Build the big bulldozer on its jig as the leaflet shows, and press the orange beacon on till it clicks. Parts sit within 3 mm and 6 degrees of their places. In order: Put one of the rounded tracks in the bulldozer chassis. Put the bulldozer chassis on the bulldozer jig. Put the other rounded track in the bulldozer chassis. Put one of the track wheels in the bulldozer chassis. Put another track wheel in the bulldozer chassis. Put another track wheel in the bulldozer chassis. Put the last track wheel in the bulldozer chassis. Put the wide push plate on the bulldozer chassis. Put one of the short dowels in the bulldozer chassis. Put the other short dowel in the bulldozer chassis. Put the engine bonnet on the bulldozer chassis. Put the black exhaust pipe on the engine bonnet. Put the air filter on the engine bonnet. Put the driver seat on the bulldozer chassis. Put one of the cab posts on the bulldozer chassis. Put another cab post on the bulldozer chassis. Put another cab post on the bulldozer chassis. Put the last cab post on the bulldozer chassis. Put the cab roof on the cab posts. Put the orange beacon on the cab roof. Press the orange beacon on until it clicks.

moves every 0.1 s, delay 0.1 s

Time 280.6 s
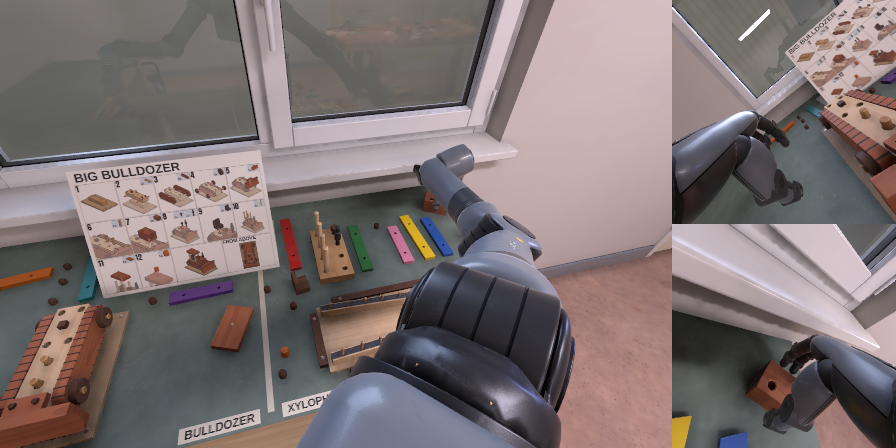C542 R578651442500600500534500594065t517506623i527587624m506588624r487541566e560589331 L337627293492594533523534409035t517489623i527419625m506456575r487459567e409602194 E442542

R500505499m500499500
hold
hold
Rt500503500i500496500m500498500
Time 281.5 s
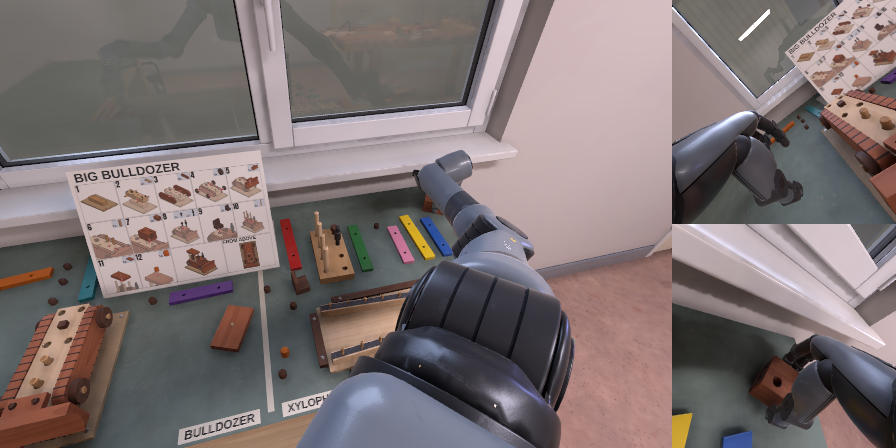C542 R578653442500600500534500594051t517513623i527580624m506581624r487541566e559589331 L337627293492594533523534409035t517489623i527419625m506456575r487459567e409602194 E442542

Rt500504500m500495500
Rt500504500i500497500m500498500
Rt501517497i499490499m500493498r500500498
Rt502529493i499485498m500487496r500500497
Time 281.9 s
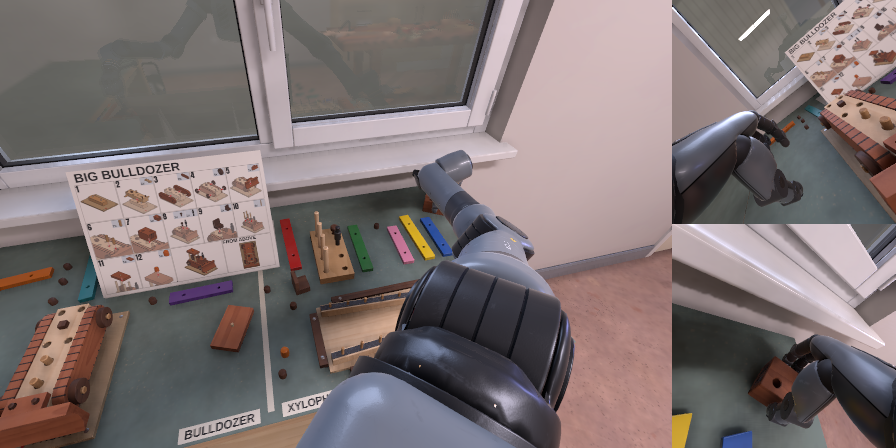C542 R578653442500600500534500594048t517515624i527579625m506578625r487541566e559589331 L337627293492594533523534409035t517489623i527419625m506456575r487459567e409602194 E442542

Rt503532492i499485498m500485496
Rt503532491i499483497m500483495r500500497
Rr500500497
hold
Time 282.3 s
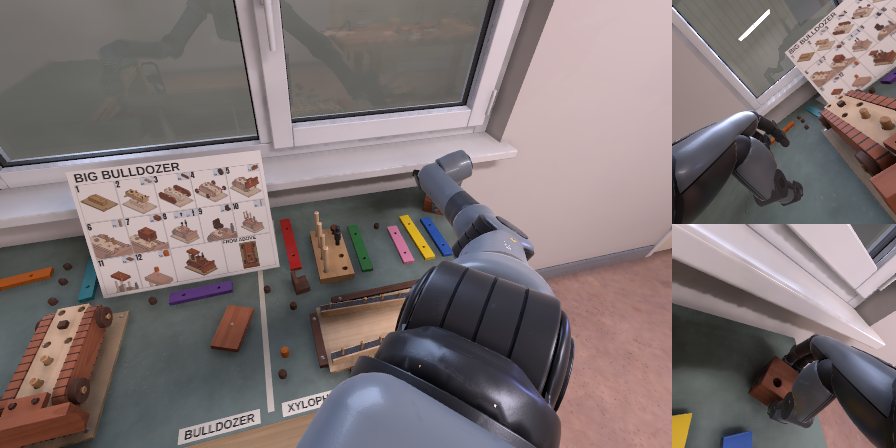C542 R578653442500600500534500594044t517517623i526578625m506578624r487541562e559589331 L337627293492594533523534409035t517489623i527419625m506456575r487459567e409602194 E442542

Rr500500497
R500498500
R500493500
R499485500r500501497
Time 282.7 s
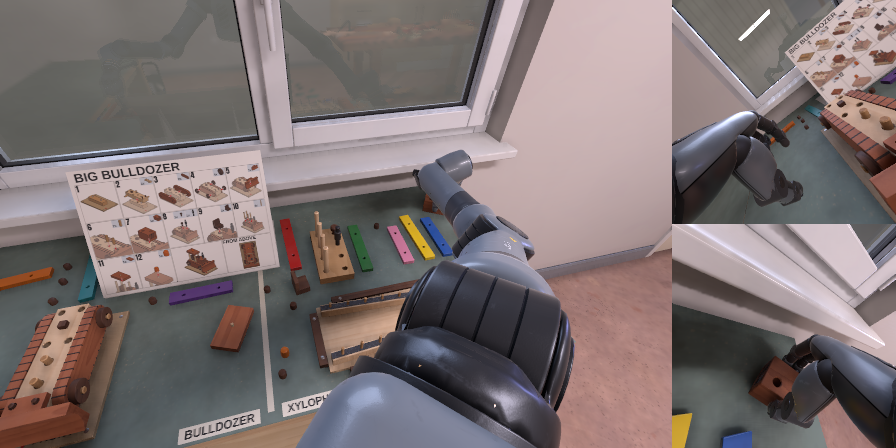C542 R578652442500600500534500594044t517517623i526578625m506578624r487541559e560589330 L337627293492594533523534409035t517489623i527419625m506456575r487459567e409602194 E442542

R498476498500499500500
R495468496500498500500
R488461491500496500500
R479458486500494500500e526491483
